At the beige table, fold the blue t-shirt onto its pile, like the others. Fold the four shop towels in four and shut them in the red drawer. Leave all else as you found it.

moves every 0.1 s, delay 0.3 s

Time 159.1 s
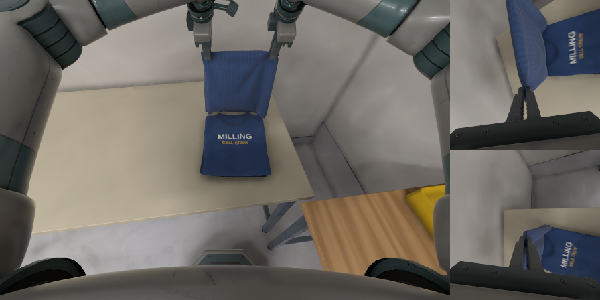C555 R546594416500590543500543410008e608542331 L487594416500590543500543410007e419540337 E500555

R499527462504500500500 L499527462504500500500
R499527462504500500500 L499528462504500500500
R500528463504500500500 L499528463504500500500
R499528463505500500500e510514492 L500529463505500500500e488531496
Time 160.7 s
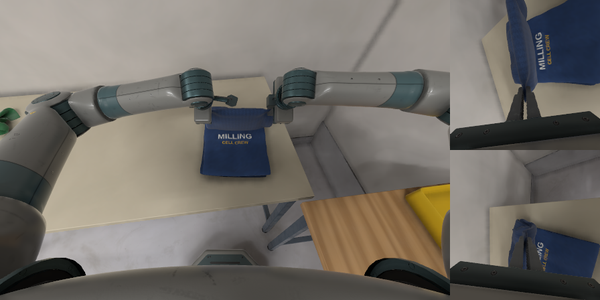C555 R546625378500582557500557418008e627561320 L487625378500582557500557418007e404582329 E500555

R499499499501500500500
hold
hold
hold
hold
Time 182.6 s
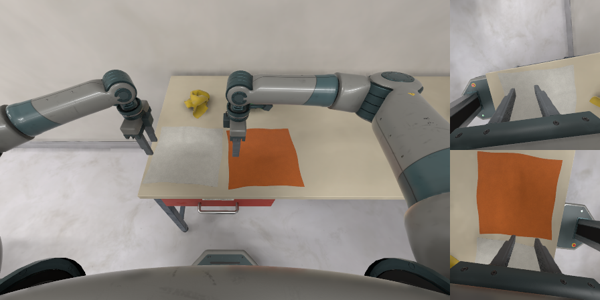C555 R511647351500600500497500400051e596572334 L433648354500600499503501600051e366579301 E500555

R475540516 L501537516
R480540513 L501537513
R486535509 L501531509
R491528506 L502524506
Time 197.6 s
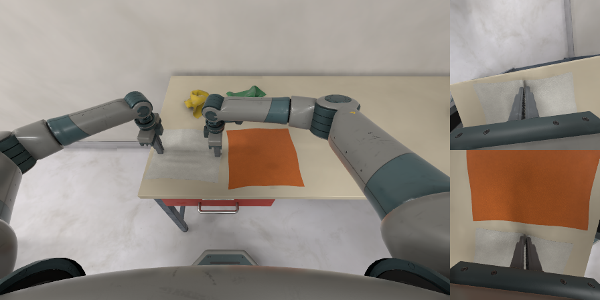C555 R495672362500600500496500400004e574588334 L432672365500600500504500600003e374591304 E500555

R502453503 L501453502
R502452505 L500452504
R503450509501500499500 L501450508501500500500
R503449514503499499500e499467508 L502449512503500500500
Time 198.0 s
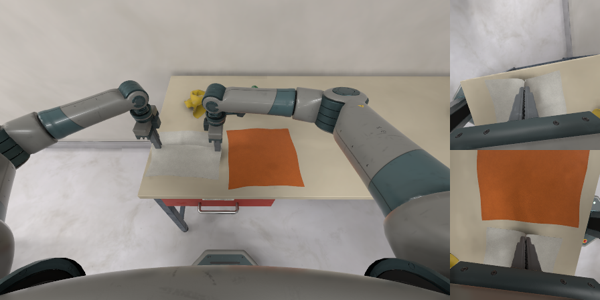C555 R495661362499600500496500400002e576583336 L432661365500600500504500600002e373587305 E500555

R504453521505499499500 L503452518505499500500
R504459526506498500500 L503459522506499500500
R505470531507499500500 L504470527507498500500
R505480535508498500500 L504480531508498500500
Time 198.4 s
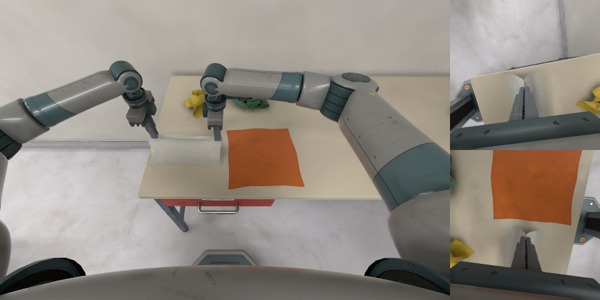C555 R496647365500600502496502400002e577575338 L432647368500600501504499600002e372580307 E500555

R505489537509499500500 L504489532509498500500
R504493537509499499500 L504493532509499500500
R504496531508499499500 L503496528508499500500
R503498524506499500500 L502497522
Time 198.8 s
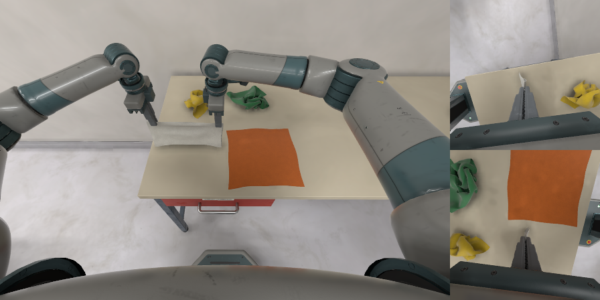C555 R497638375500600509498509400002e577568339 L433638377500600508502492600002e373576310 E500555

R502499514504499500500 L502498513504500500500
R502499507 Le504498504
hold
hold
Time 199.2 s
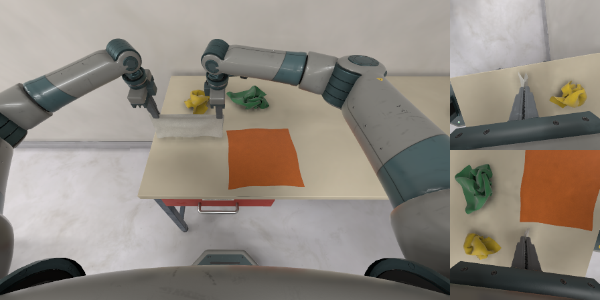C555 R498637385500599516499516401002e576566340 L434637385500599515501485599002e376576312 E500555

hold
hold
hold
hold
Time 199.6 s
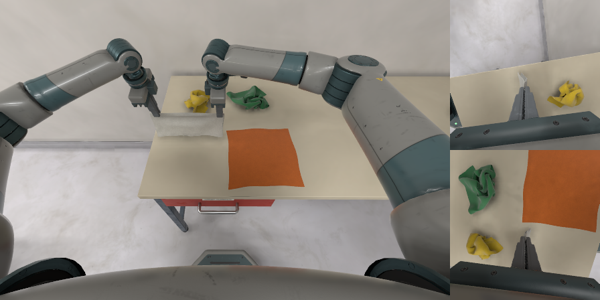C555 R498637386500599517499517401002e575566340 L434637386500599517501483599002e376575313 E500555

hold
hold
hold
hold
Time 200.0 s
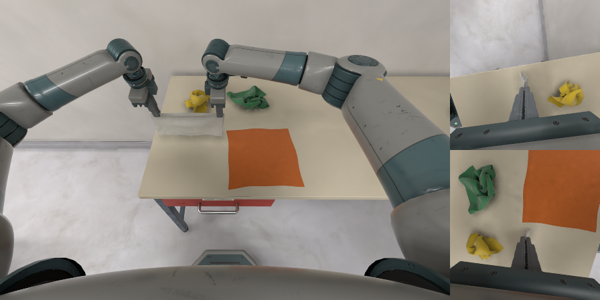C555 R498637386500599517499517401002e575566340 L434637386500599517501483599002e376575313 E500555

hold
hold
R501501496501500500500 L500501496501499501500
R500503492502500500500 L500504492502499501500
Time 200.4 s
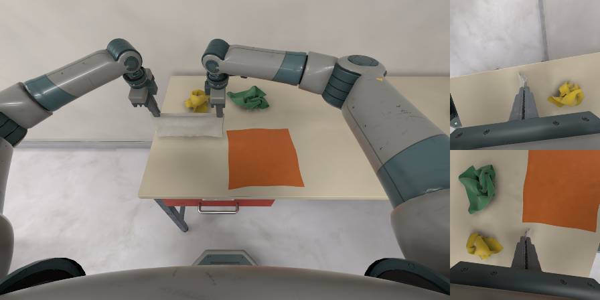C555 R498637386500599517499517401002e575566340 L434637386500599517501483599002e376575313 E500555

R500508485503500500500 L500508485503499501500
R500511479505500500500 L500512479505499500500
R500515472507500500500 L500515473507500500500
R500518467509500500500e512513496 L500518468509500500500
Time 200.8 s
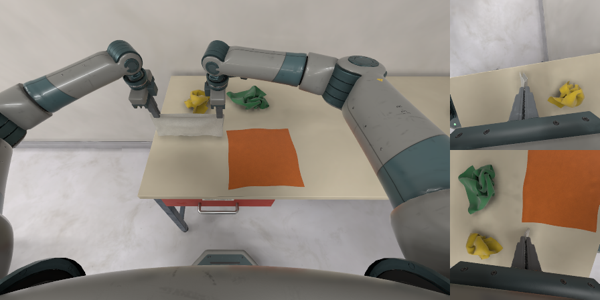C555 R498638385500598518499518402002e576566340 L434638385500598518501482598002e375576312 E500555

R500520463511500500500e511513496 L500519464511500500500
R500520461513500500500 L501520462514500500500
R500520460514500500500 L501520460515500500500
R501520460515500500500 L501520460516500500500
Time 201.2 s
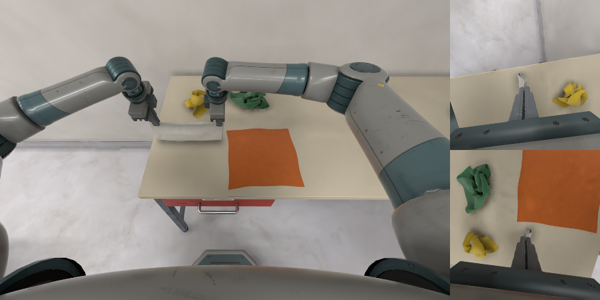C555 R497642377500597526499526403002e579569339 L434642378499597525500475597002e370579306 E500555

R501520461516500500500 L501520460516500500500
R501521461516500500500 L501521461516500500500
R500522462517500500500 L501521462517500500500
R500522462516500500500 L501522462516500500500
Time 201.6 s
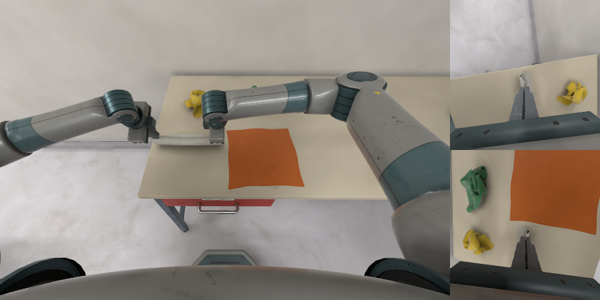C555 R497649366500592540499540408002e581574338 L434649366499592540500460592002e363584296 E500555

R500523462515500500500 L501522462516501499500
R500523462514500500500 L501522462514501499500
R500524463513500500500 L501523462513501500500
R500524464512500500500 L501523464512500500500
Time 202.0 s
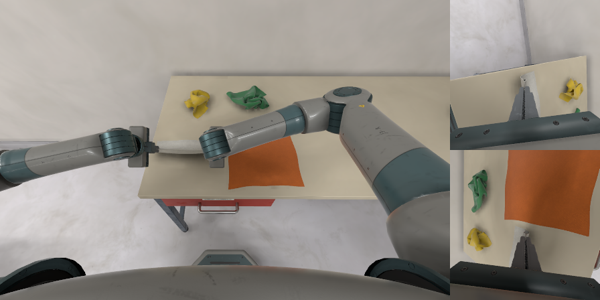C554 R497656355500584555499555416002e579583336 L434656355499583555500445583002e358590285 E500555

R500522467510500500500e481529488 L501522467510500500500e497517475
R501520471508500500500 L502519471508500500500
R501515477506500500500 L501515477505500500500
R501511483 L501511482504500500500
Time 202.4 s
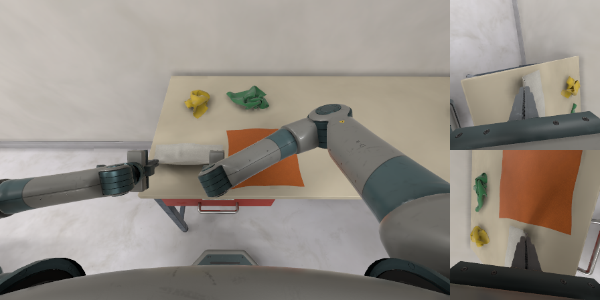C554 R497663344500575566499566425002e574594333 L434663344500575566500434575002e355596274 E500555

R501507489
L501503494
R501501497
hold
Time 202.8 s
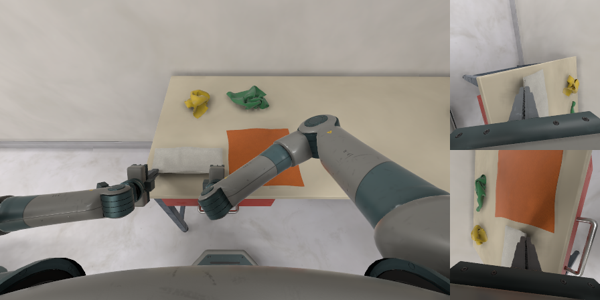C554 R497668337500571570499570429002e569601330 L434668337500571570500430571002e355600268 E500555

hold
hold
R501499498501500500517 L501499499500500500518
hold
hold
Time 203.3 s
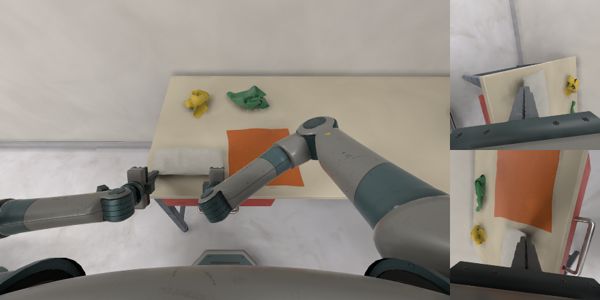C554 R497669336500571570499570429002e569602329 L434669337500570571500429570002e355601267 E500555

R500499499500500500500
R500499496 L500498496
R501499490 L500498489
R501498482 L500497481
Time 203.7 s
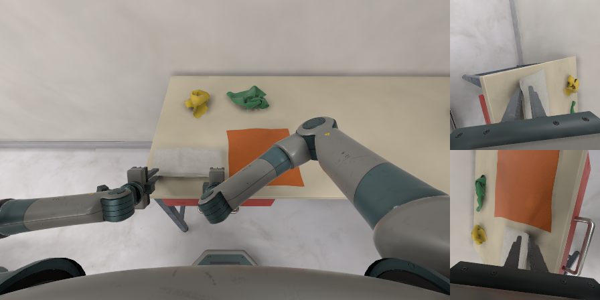C554 R497669336500570571499571430019e569602329 L434669337500571571500429571020e355601267 E500555

R501496475 L501496474
R501495475499500500500 L501495475498501500500
R502495482495500500500 L501495482494500500500
R503496490490500500503e508493503 L502495490489500500500
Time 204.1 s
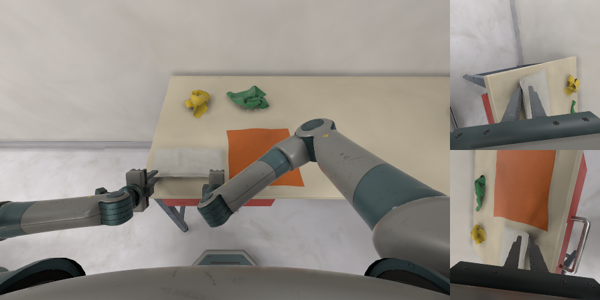C554 R497669333500571571500571429019e568603328 L434669333500571571500429571020e355601266 E500555

R504496496483500500500e517486507 L503495496483500500500
R505496498479500500500e523481509 L504495498479500500503
R506494499477500500500 L505494499477500500500
R511490500476500500505 L510490500476500500505
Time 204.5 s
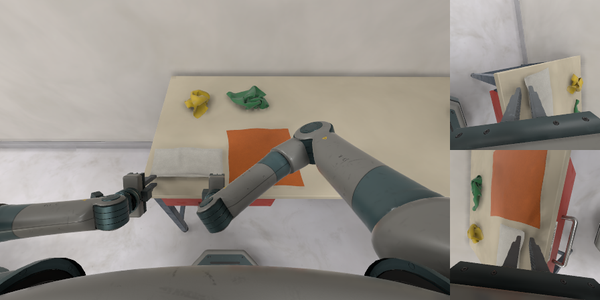C554 R498668328500575567500567425022e568605328 L434668328500575566500434575020e354600265 E500555

R518485502476500501500 L517484501476500500500
R527479504477500501505 L526479504476500500504
R535476506478500501500 L534476507477500500500
R540477509481500501503 L541477508480501500504
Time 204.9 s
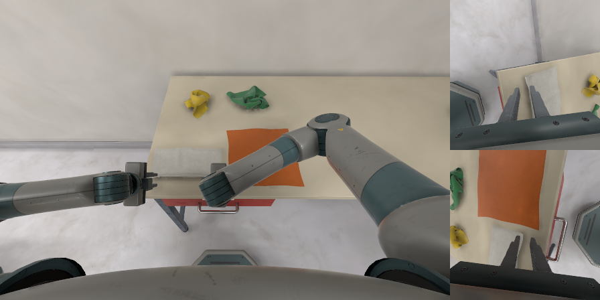C554 R500666328501588547500547412027e575599330 L435666328500588547500453588028e354595272 E500555

R542482510484500501500 L543481509484501500500e540501555
R544487511488500501503 L545486509488500501500
R546491512491500500500 L546490511491500501500
R549492514493500500500 L549492513493500500505
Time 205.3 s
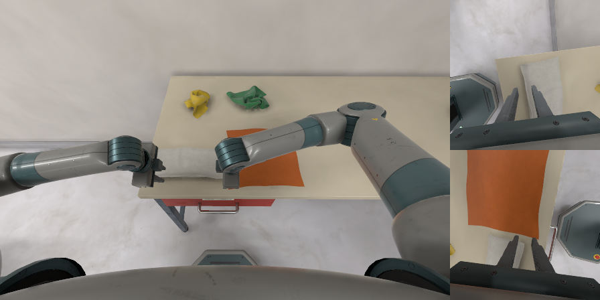C554 R510659330500597526500526403035e590590331 L445660331501597525500475597036e362594288 E500555

R552494515494500500500 L552494514494499500500
R554495517495499500505 L554494515495499500500
R555495518495499500500 L556495516495499500500
R556495520496499500500e547479476 L557495518496499500505
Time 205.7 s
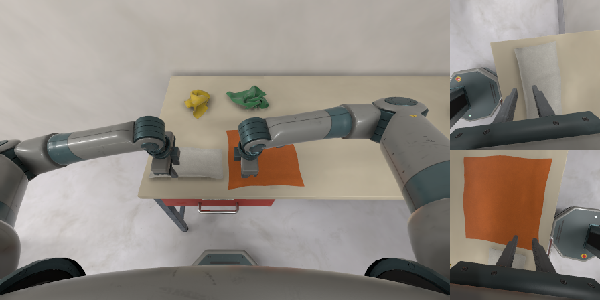C554 R523656334500599516500516401038e605584328 L459657334500599515500485599041e375596303 E500555

R555496520496499500500 L557496518496499500500
R555496521496499500505 L556496519497499500503
R554497522497499500500 L555496519497499500500
R553497523497499500503 L554497521497499500500
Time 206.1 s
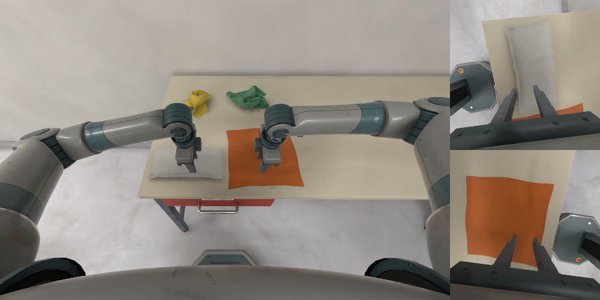C555 R540655340500599510501510401043e621578321 L475655340500600510499490600046e391598314 E500555

R551498524497499500500 L552498521497499499500
R548499526497499500500 L550500522497499499503
R547502528496499499500 L548503525497499499500
R543509530496499499500 L545510526497499499500
